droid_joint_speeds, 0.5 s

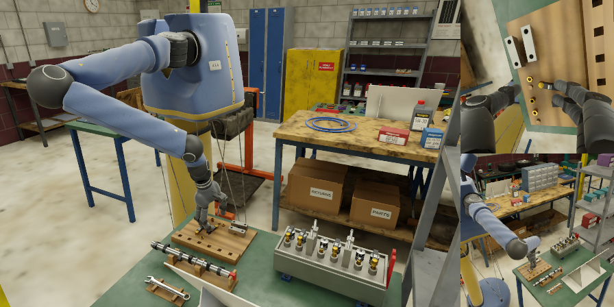R joints 77 79 -115 125 -48 -12 -139, 445 -401 53, 2 26 -96, -6 -96 -26, 60, tips 0 -42 177, 15 41 179, -15 40 178. Torso joints 889. Camera 1124 -1098 763, -59 70 -41, 77 64 -2

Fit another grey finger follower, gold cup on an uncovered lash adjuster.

[0.01, -0.04, -0.09, -0.05, 0.08, -0.01, -0.02, 0.60, 0.000, 0.000, 0.000, 0.000, 0.000, 0.000, 0.000, 0.000, 0.000, 0.001]
